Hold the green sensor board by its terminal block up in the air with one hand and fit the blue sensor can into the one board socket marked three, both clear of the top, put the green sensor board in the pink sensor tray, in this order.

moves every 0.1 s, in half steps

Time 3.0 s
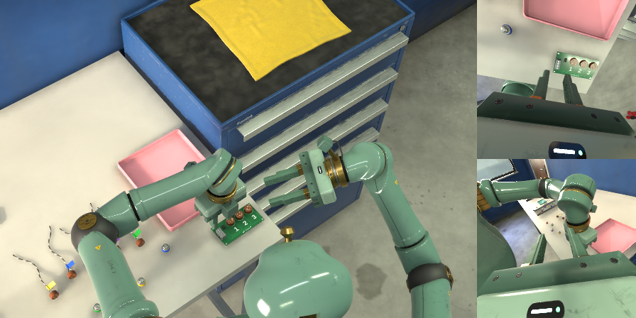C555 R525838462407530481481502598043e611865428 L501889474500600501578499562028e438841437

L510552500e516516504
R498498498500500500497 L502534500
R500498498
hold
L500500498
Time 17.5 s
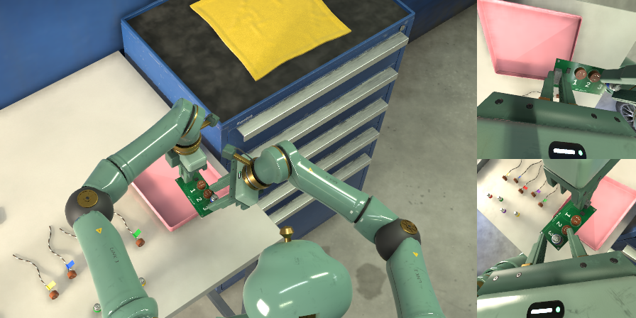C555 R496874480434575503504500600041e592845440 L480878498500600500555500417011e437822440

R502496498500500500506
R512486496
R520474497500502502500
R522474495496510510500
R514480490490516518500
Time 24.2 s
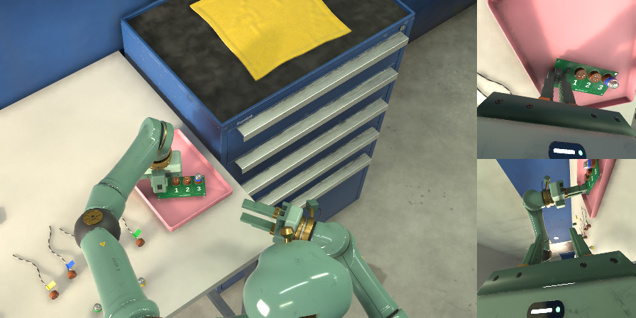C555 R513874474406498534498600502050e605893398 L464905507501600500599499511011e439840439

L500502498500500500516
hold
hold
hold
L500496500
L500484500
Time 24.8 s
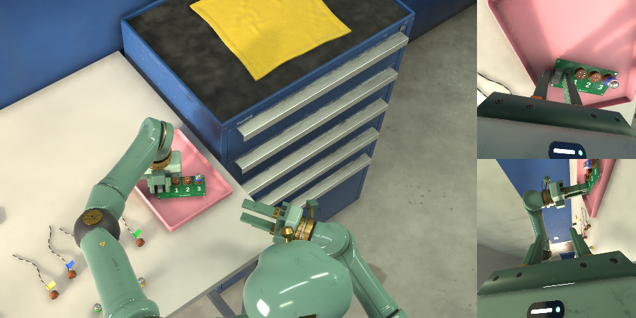C555 R513874474406498534498600501050e605893398 L463904507501600500599499511027e439840439

L500464498
L500446496
L500432488500500500513
L501422474
L501424466498500500526
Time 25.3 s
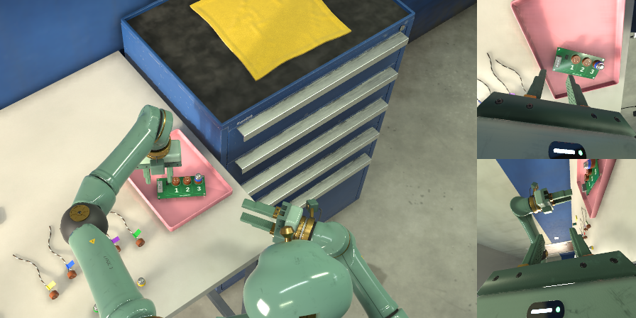C555 R513874474406498533498600502050e605893398 L464888503501600501599499511053e434832437

L501432466
L501446472498498500505
L501462480
L500478488500500500500
L500492494
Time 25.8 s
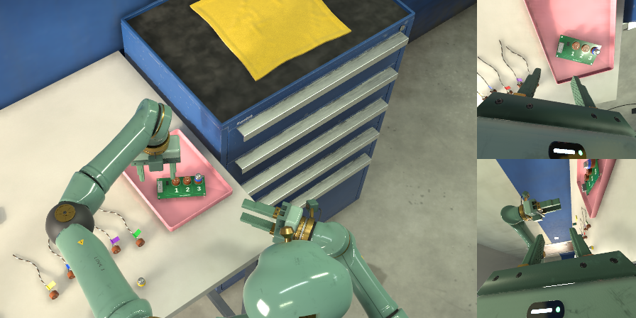C555 R513874474406498534498600502050e605893398 L464878498501600500599499511060e428826434

hold
hold
hold
L502498498
hold
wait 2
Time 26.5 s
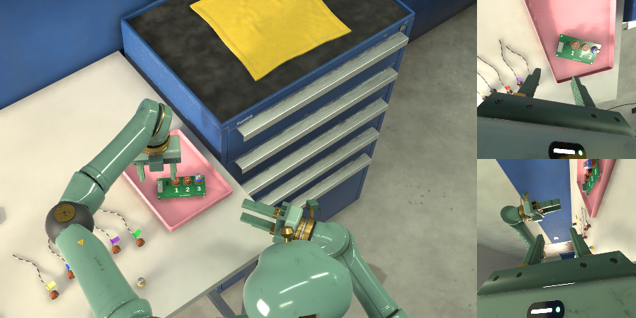C555 R513874474406498534498600502050e605893398 L464878498501600500599499511060e428826434

hold
hold
hold
hold
hold
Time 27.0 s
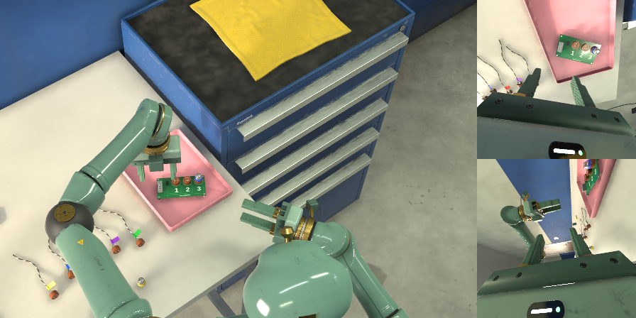C555 R513874474406498534498600502050e605893398 L464878498501600500599499511060e428826434

done
